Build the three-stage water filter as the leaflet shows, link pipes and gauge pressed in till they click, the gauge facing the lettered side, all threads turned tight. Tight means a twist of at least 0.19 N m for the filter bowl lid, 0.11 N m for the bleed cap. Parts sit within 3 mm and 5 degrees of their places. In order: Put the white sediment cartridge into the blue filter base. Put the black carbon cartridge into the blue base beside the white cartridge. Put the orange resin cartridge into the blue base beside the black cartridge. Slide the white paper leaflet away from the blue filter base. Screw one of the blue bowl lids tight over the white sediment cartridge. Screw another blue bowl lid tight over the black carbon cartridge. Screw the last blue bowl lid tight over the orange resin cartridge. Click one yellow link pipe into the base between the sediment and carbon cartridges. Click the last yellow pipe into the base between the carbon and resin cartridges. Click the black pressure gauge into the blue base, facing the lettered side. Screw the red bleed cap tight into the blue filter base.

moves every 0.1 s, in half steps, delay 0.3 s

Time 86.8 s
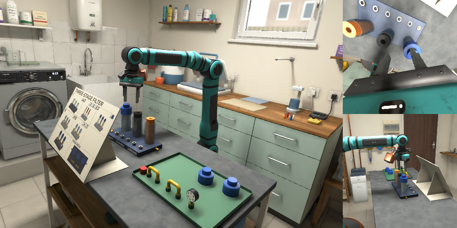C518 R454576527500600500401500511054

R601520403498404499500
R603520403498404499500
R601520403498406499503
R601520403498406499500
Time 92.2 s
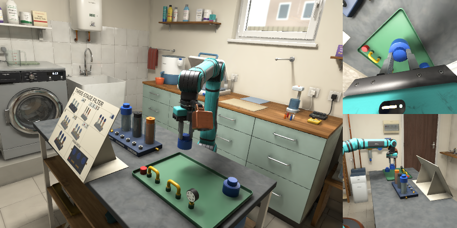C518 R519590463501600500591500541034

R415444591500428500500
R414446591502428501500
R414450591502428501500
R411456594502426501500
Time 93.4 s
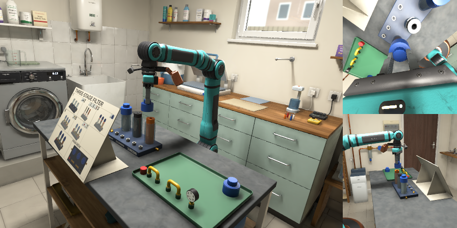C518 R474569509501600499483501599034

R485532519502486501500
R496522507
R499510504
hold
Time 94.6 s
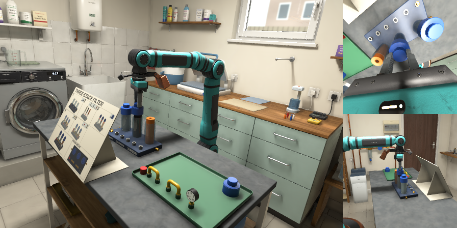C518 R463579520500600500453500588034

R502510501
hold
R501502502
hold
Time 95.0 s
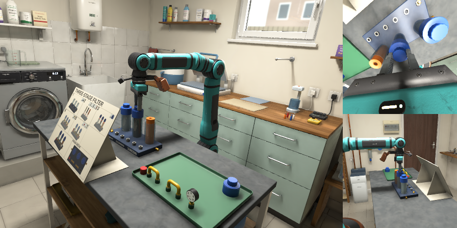C518 R463583520500600500453500588034

hold
R502500501500542500500
R502500501499586502500
R502500501499622502500
R502500501500632500500
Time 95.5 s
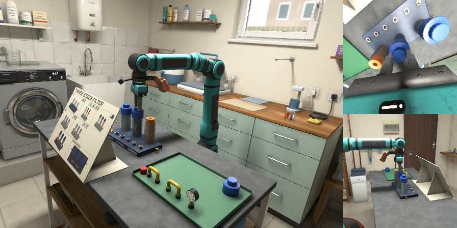C518 R463583520500600500453500588034

R502500501500632500500
R502500501500632500500
R501500502500632500500
R501500502500632500500
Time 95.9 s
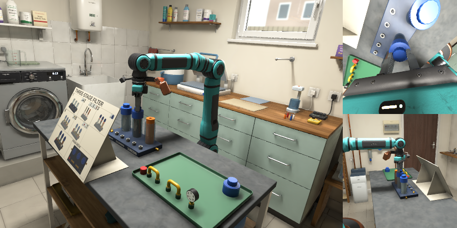C518 R463583520500600500509500600034

R501500502500634500500
R501500502500632500500
R501500502500632500500
R501500502500632500500
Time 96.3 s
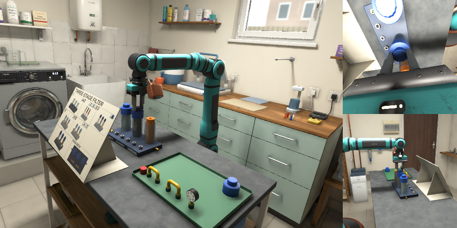C518 R463583520500600500576500565034

R501500502500634500500
R501500502500634500500
R501500502500632500500
R501500502500632500500
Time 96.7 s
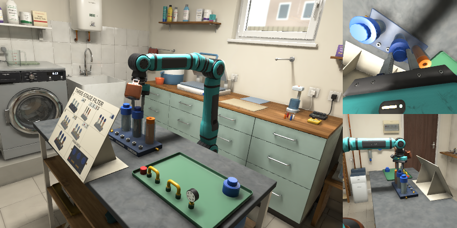C518 R463583520500600500600500492034

R501500502500632500500
R501500502500632500500
R501500502500632500500
R502500501500632500500
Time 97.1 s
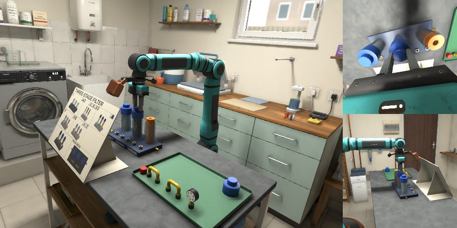C518 R462584520500600500565500424034

R502500501500634500500
R502500501500634500500
R502500501500634500500
R502500501500632500500
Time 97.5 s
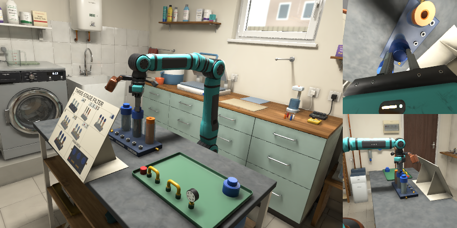C518 R462584520500600500493500400034

R502500501500632500500
R502500501500632500500
R502500501498632499500
R502500501498632499500
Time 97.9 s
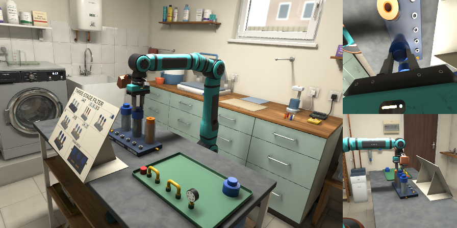C518 R462584520500600500424500435034

R502500501498632499500
R502500501498626499500
R502500501498588499500
R502500501498546499500
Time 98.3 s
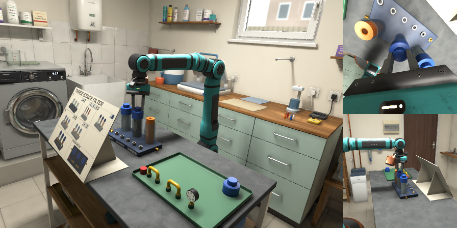C518 R463584520500600500400500507034

hold
hold
hold
R501498502500500500500
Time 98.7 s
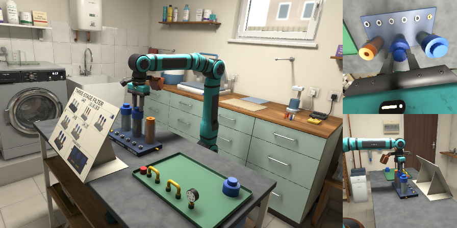C518 R463584520500600500420500560034

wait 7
R501496502500500500512
hold
hold
R501498502500472500500
R502498501498426499500
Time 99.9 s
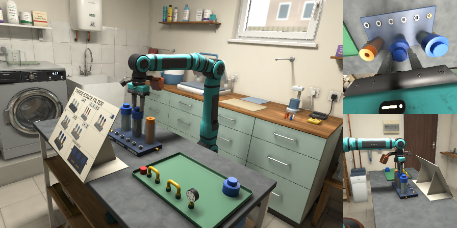C518 R463584520500600500421500561046

R502496501498384499500
R502496501500364500500
R501496502499360502500
R501498502499360502500
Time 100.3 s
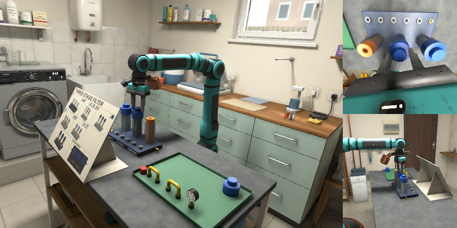C518 R462584520500600500413500549046

R503498503499360502500
R503496503499360502500
R504496501499360502500
R501496502500360500500
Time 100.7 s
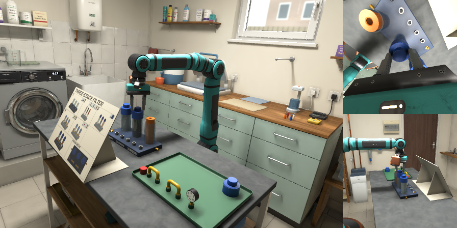C518 R462584520500600500408500460046

R501498502500360500500
R501498502500360500500
R501498502498358501500
R501496502498358501500
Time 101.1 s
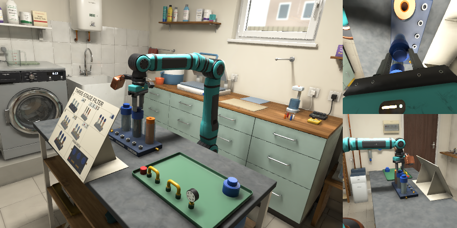C518 R463584520500600500468500405046

R501496502498360499500
R501498502500360500500
R501498502500360500500
R501498502498360499500
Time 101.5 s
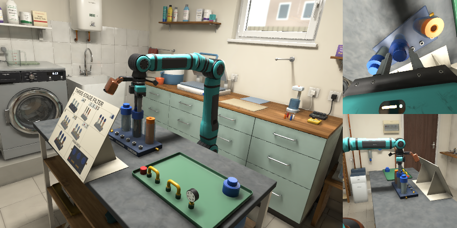C518 R463584520500600500549500413046

R503496503498360499500
R501498502500360500500
R501498502500360500500
R501498502500360500500
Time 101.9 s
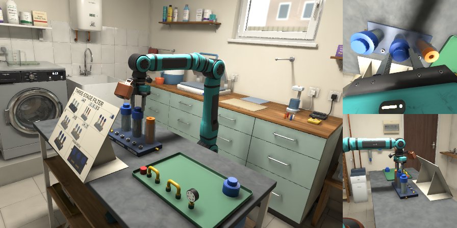C518 R463584520500600500598500478046

R501498502501388498500
R501496502501434498500
hold
R502496501500496500500
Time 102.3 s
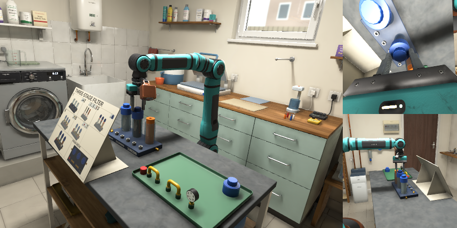C518 R463584520499600500582501557046

hold
R503498503500500500460
R501498502500500500460
R501498502500500500464
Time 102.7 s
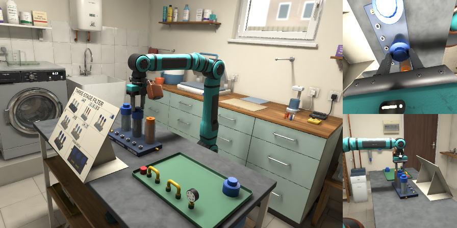C518 R462584520500600500569500572046

hold
R501498502500512500500
R501498502500552500500
R501498502500596500500
R501498502500628500500
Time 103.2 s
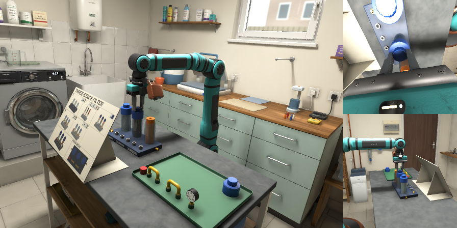C518 R463584520500600500569500572034

R501498502500638500500
R501498502500640500500
R501498502500640500500
R501498502500640500500
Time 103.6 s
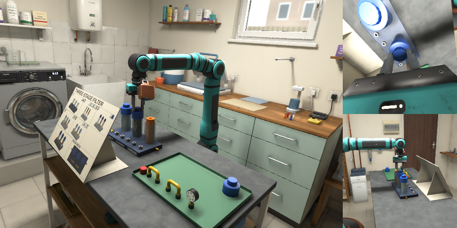C518 R463584520500600500594500535034

R503498503500640500500
R503498503500640500500
R503498503500640500500
R503498503500640500500
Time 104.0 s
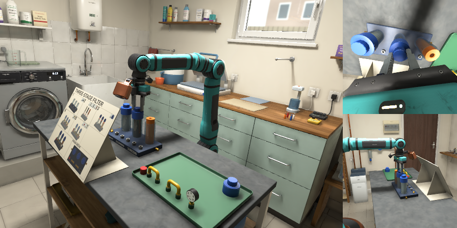C518 R462584520500600500589500454034

R503498503500640500500
R503498503500642500500
R504498501500642500500
R504498501500642500500
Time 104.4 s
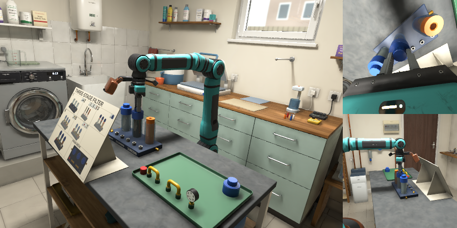C518 R462584520500600500526500403034

R504498501500640500500
R502498501500640500500
R502498501500640500500
R502498501500640500500
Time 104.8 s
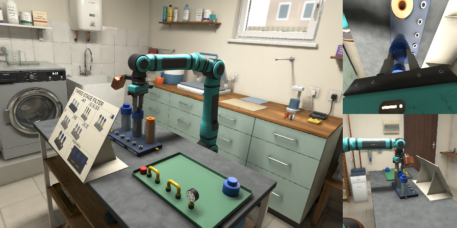C518 R462584520500600500445500416034

R502498501500640500500
R502498501500640500500
R502498501500630500500
R502498501500590500500
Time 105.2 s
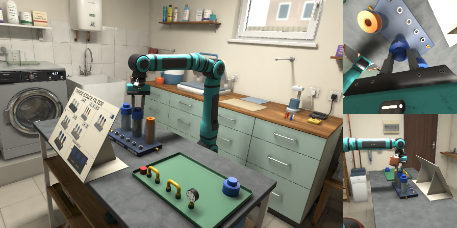C518 R463584520500600500401500485034

R502498501500544500511
R502498501500512500500
hold
hold
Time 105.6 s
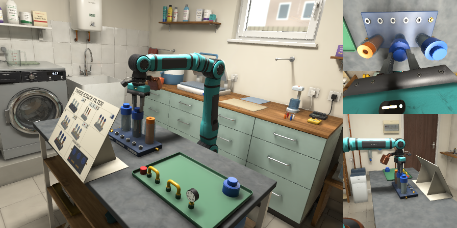C518 R463584520500600500418500557034

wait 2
R501498502500454500500
R501498502500406500500
R501498502500368500500
R501496502500360500500
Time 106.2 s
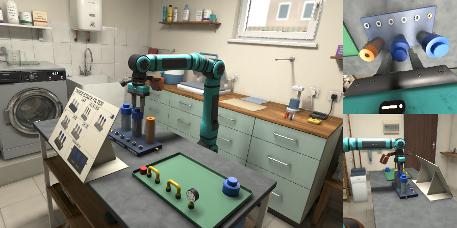C518 R463584520500600500421500561045

R501496502500360500500
R501496502500360500500
R501498502499360502500
R501498502498360501500
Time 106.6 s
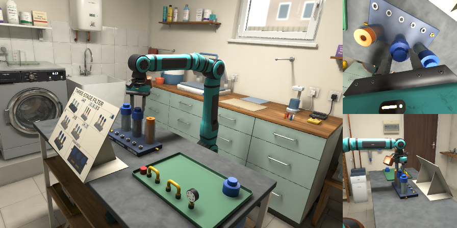C518 R463584520500600500401500513045

R503498503498360501500
R503496503500360500500
R501496502499358502500
R501496502499358502500
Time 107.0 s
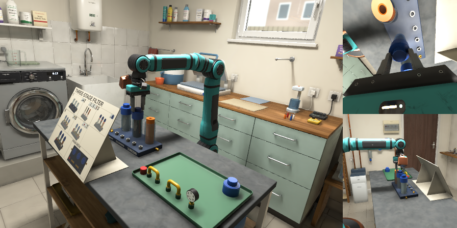C518 R462584520500600500431500428045

R501498502498360499500
R503498503498360499500
R501498502498360499500
R501498502498360499500
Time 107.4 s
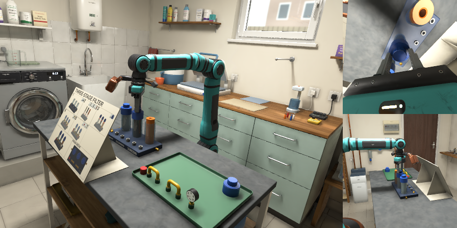C518 R462584520500600500508500400045

R501496502500360500500
R501498502500360500500
R501496502500360500500
R501498502498368499500
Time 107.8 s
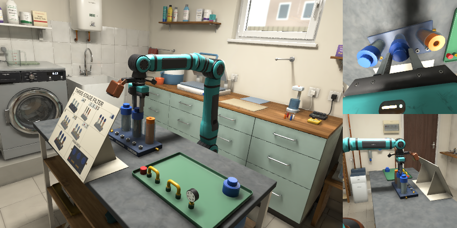C518 R463584520500600500579500439045

R501496502498406499500
R502498501498450499500
hold
hold
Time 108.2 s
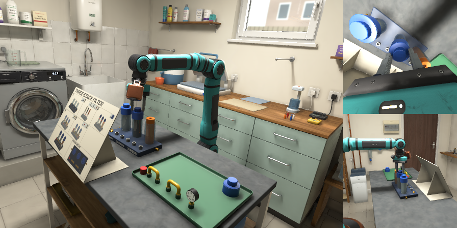C518 R463584520500600500599500517045

hold
R501496502500502500460
R501496502500502500460
R501498502500500500464
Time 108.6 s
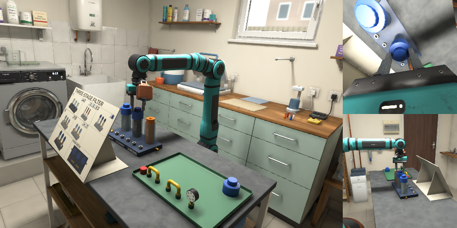C518 R463584520500600500592500538045

hold
R501498502500508500500
R501498502500546500500
R501498502500592500500
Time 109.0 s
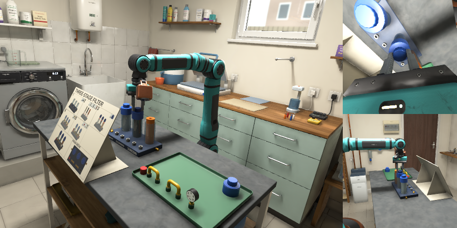C518 R463584520500600500593500538034

R501498502500626500500
R501498502500638500500
R501498502500640500500
R503498503500640500500
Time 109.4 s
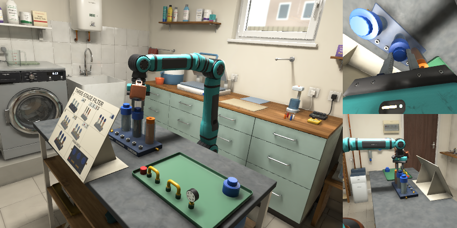C518 R463584520500600500600500507034

R503498503500640500500
R503498503500640500500
R503498503500640500500
R503498503500642500500
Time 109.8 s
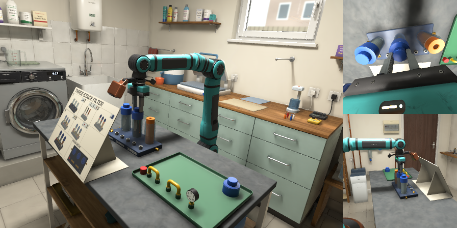C518 R462584520500600500572500431034

R503498503500642500500
R504498501500640500500
R504498501498640499500
R504498501498640499500
